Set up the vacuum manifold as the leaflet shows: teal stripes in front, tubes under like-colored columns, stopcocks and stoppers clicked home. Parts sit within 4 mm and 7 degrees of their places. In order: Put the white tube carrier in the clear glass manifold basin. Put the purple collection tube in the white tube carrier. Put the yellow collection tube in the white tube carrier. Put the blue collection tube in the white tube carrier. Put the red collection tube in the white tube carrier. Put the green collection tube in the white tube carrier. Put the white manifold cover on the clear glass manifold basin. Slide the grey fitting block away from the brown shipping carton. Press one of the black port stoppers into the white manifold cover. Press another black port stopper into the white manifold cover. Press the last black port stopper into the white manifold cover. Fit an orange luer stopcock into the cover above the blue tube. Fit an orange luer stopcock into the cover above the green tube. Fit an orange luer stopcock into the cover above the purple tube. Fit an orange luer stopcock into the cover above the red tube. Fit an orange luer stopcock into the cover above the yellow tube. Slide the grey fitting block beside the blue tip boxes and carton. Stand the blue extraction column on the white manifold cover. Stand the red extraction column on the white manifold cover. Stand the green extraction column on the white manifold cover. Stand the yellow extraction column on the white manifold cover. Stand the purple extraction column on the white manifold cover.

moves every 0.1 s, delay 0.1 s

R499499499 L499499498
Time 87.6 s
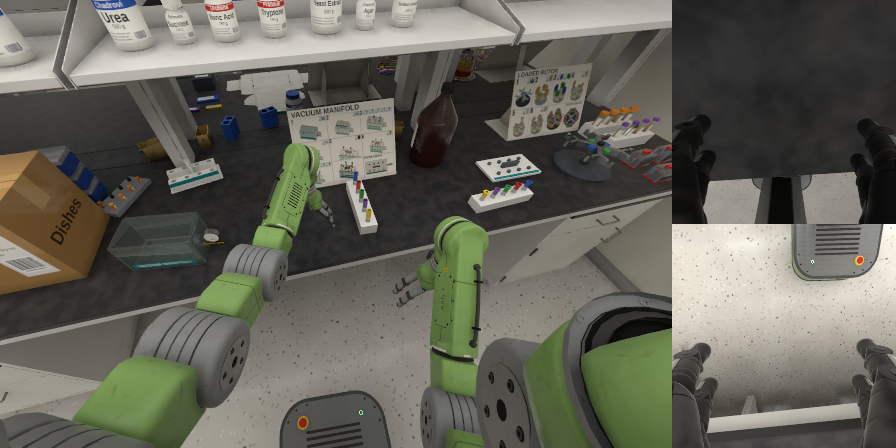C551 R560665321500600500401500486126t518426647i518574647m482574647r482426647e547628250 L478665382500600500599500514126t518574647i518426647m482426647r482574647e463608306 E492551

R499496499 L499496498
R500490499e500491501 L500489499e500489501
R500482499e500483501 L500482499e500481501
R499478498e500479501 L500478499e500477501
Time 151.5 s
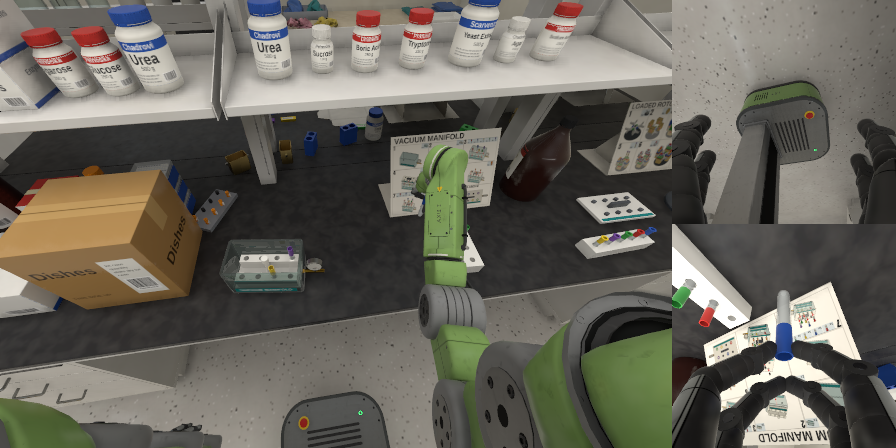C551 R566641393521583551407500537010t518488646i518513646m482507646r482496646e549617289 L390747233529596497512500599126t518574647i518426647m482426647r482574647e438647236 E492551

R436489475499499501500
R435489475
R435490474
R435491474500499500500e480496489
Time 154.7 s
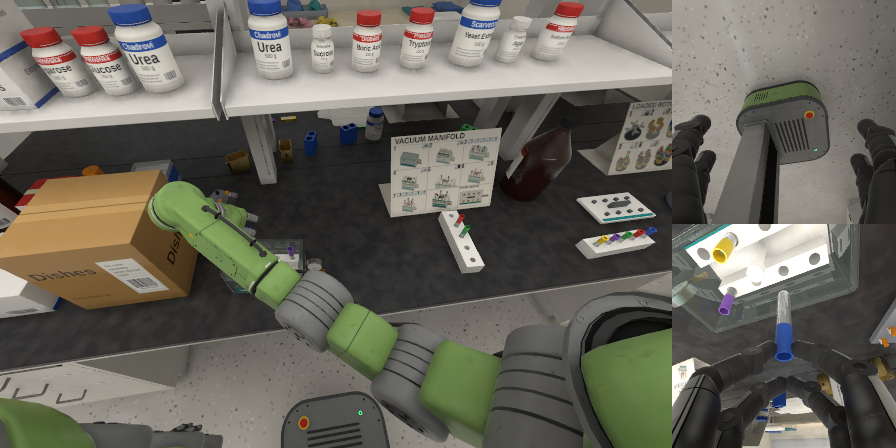C551 R441642361519584551406501533010t518488646i518513646m482507646r482496646e493602286 L390747232529596497512500599126t518574647i518426647m482426647r482574647e438647236 E492551

R501537499
R501527498
R502516499
R502510499
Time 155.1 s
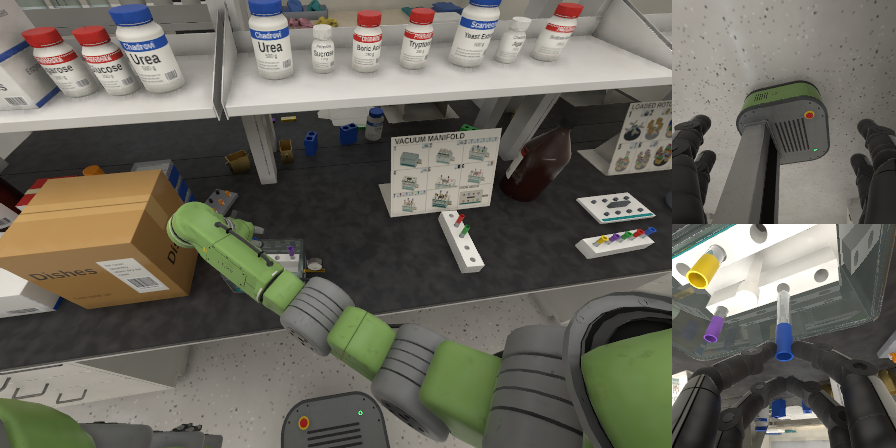C551 R441654362519584551406501533010t518488646i518513646m482507646r482496646e494607287 L390747233529596497512500599126t518574647i518426647m482426647r482574647e439647236 E492551

R502510499
R501510499
R501511499
R501511499
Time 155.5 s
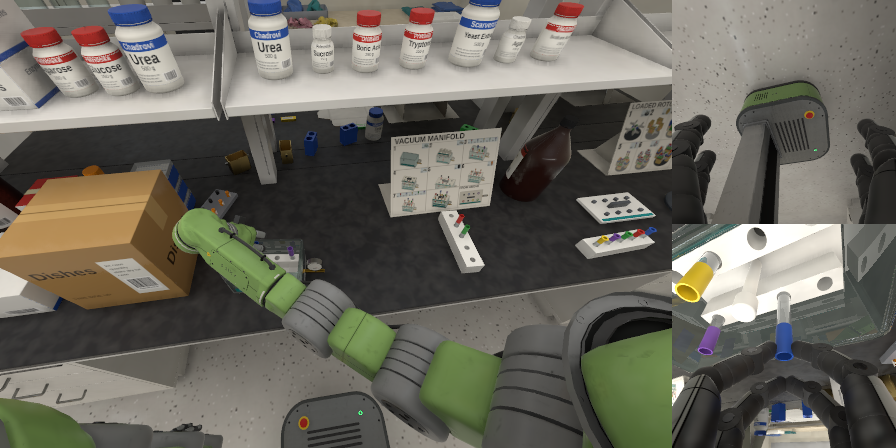C551 R441659362519584551406501533010t518488646i518513646m482507646r482496646e494609286 L390747233529596497512500599126t518574647i518426647m482426647r482574647e438647236 E492551

R501511498
R501506499
hold
R502500499
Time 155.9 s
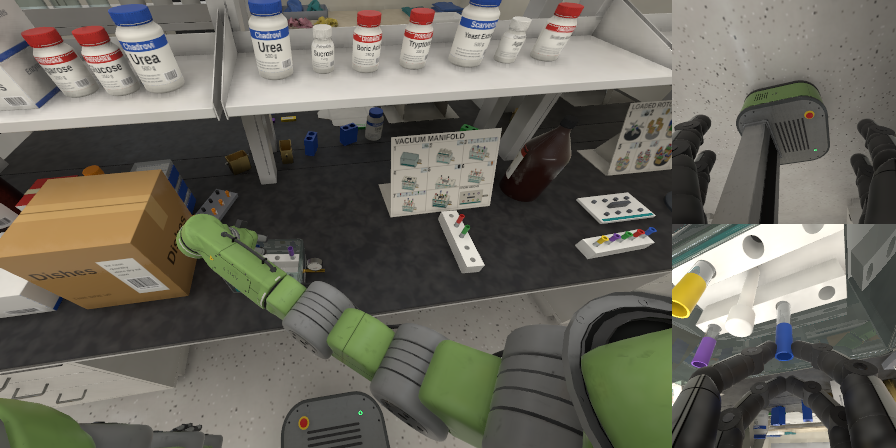C551 R441662362519584551406501533010t518488646i518513646m482507646r482496646e494610286 L390747233529596497512500599126t518574647i518426647m482426647r482574647e438647236 E492551

Rt500511495i500486495
hold
hold
R502499499
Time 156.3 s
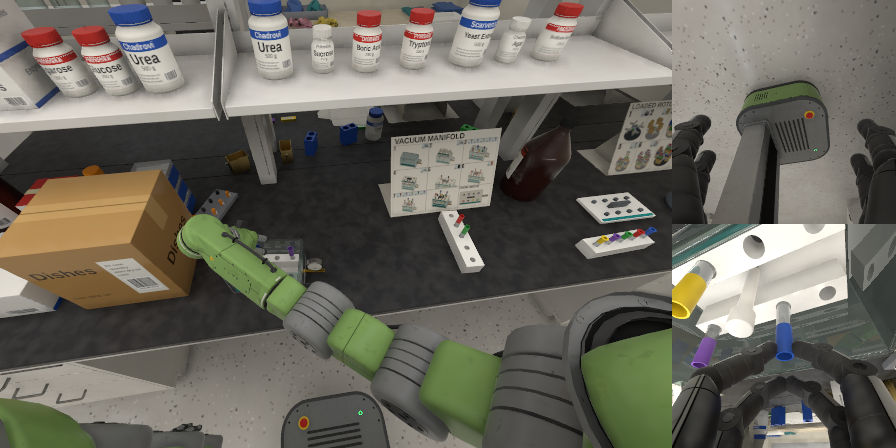C551 R441662362518584551406501533010t518488646i518514646m482507646r482496646e494610286 L390747233529596497512500599126t518574647i518426647m482426647r482574647e438647236 E492551

hold
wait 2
Rt500505498i500492497m500492497r500507497
Rt499500500i500499500m500499500r500501500
Rt500499500i500501500m500501500r500499500
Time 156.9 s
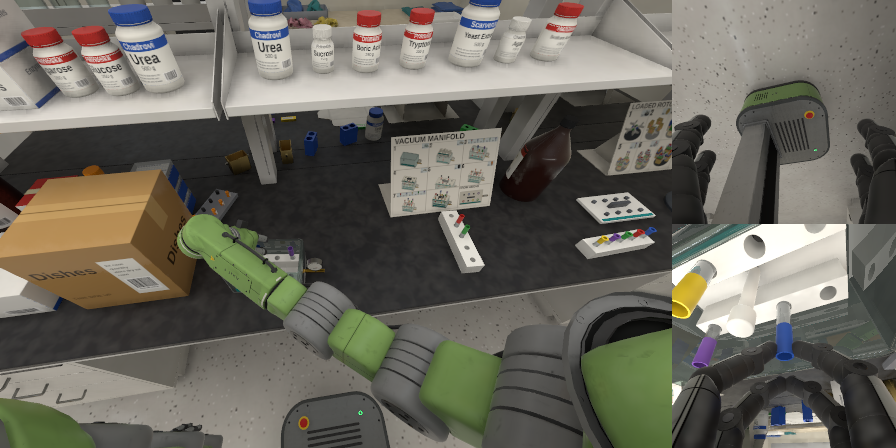C551 R441662362518584551406501533012t518487646i518515647m482508647r482495646e494610286 L390747233529596497512500599126t518574647i518426647m482426647r482574647e438647236 E492551

Rt500499500i500502500m500501500r500498500
Rt500498499i500502499m500502499r500498499
Rt500497500i500503500m500502500r500497500
Rt500495500i500505500m500508500r500488500
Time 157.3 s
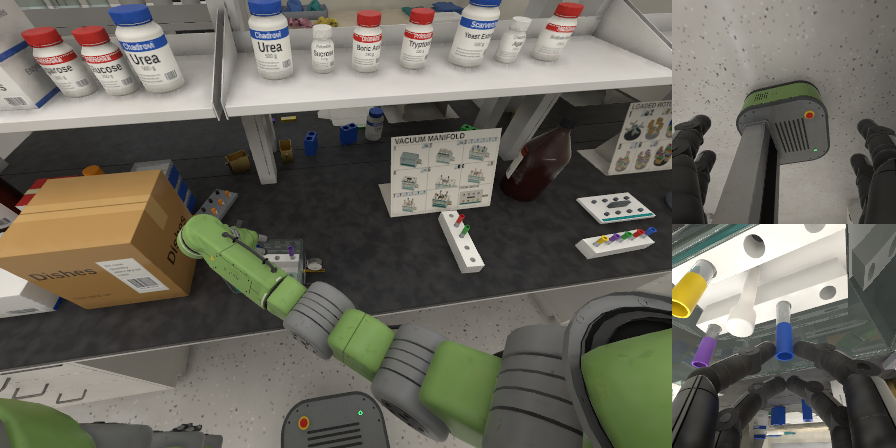C551 R441662362518584551406501533016t518485646i518517646m482510646r482493645e494610286 L390747233529596497512500599126t518574647i518426647m482426647r482574647e438647236 E492551

Rt500497501i500503501m500508501r500487501
Ri500501500m500507500r500487501
Ri500499500r500491501
R502499499r500493501
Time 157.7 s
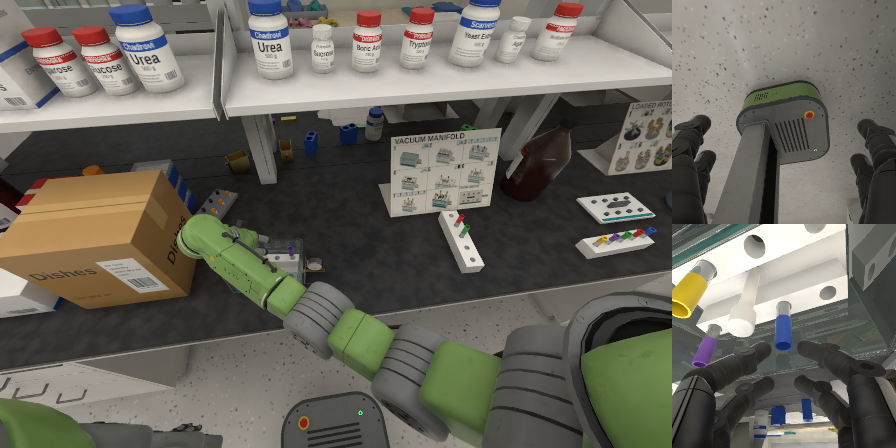C551 R441662362518584551406501533022t518482647i518520647m482518646r482480646e494610286 L390747233529596497512500599126t518574647i518426647m482426647r482574647e438647236 E492551

R502497499
R502492499
R501486500r500502500
R501482499r500504500
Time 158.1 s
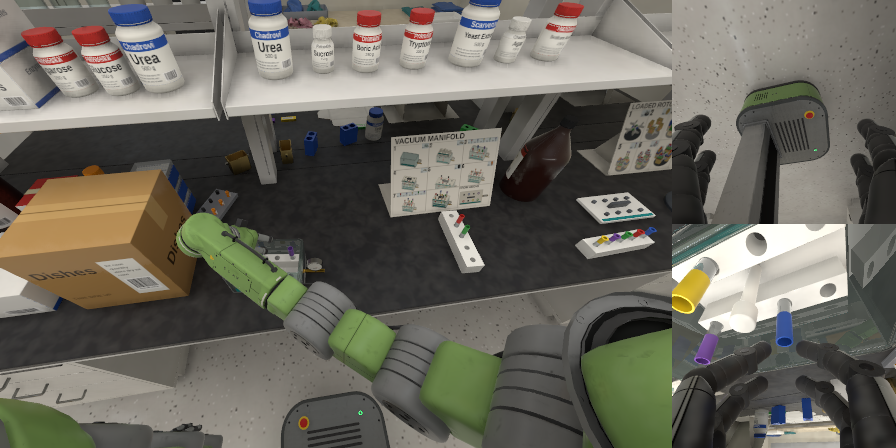C551 R441660362518584551406501533021t518482647i518519647m482518646r482477647e494609286 L390747233529596497512500599126t518574647i518426647m482426647r482574647e438647236 E492551

R501479499r500505500
R501482499
R501490499
hold
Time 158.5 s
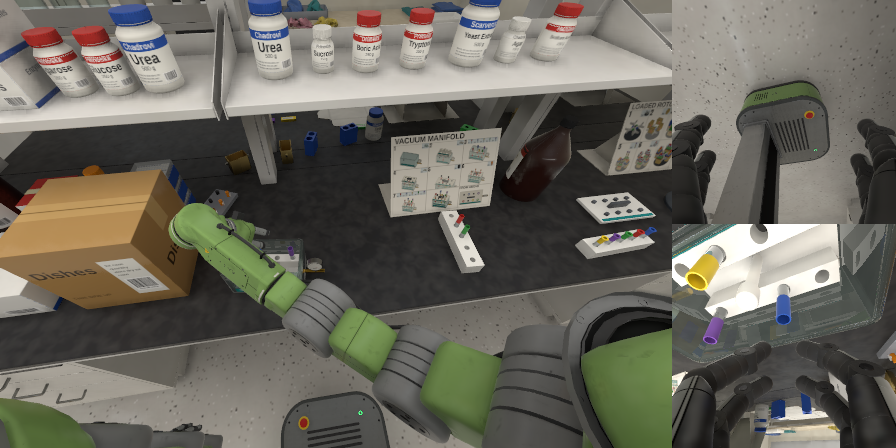C551 R441653362518584551406501533021t518482647i518519647m482518646r482481647e494607286 L390747233529596497512500599126t518574647i518426647m482426647r482574647e438647236 E492551

R502499499
hold
R510495501t500496500i500503500m500504500r500497500e505498500 Le498500500
R524490504
R542487508498498500500t500497500m500503500r500497500
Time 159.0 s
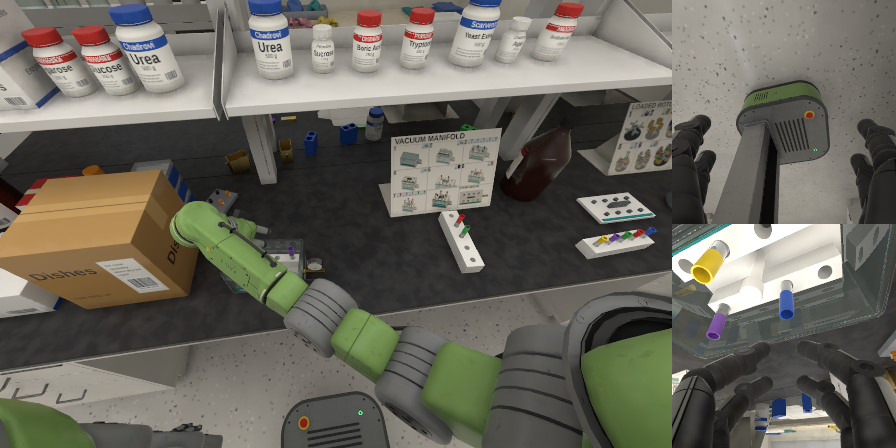C551 R446651362518584551406501533026t518479647i518521647m482521646r482480647e497608286 L390747233529596497512500599126t518574647i518426647m482426647r482574647e439647236 E492551

R557487512497496501500
R567489514496495501500
R570493514496495501500
R569495515496494500500
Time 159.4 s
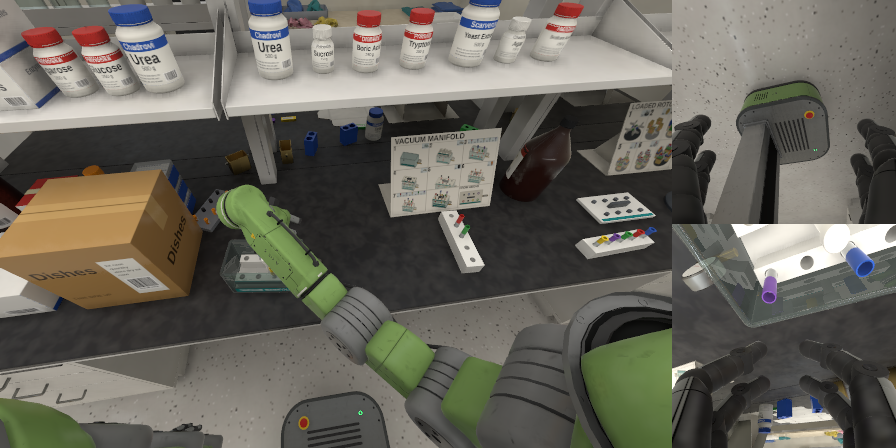C551 R470647368513587548403500526028t518478647i518522647m482522646r482478647e514615285 L390747233529596497512500599126t518574647i518426647m482426647r482574647e438647236 E492551

R568497515496494500500
R569498515496494500500
R569499515496495500500e532503500
R569500515496495500500e529500502
